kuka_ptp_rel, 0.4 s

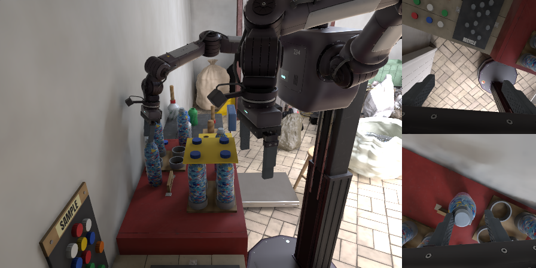R joints 97 15 -113 52 -66 14 116, 677 -138 1126, 19 5 -98, 27 -96 0, 50. L joints -17 135 11 97 -72 41 116, 455 428 1309, 0 0 -100, 0 -100 0, 110. Torso joints 929. Base. Camera 665 882 1602, -18 -88 -43, -97 22 -4

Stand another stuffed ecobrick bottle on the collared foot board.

R: PTP_REL {A1 -0.49, A2 -1.96, A3 0.46, A4 -1.27, A5 -0.12, A6 -0.28, A7 0.74}
L: PTP_REL {A1 0.06, A2 0.03, A3 0.08, A4 0.13, A5 -0.04, A6 -0.02, A7 0.13}
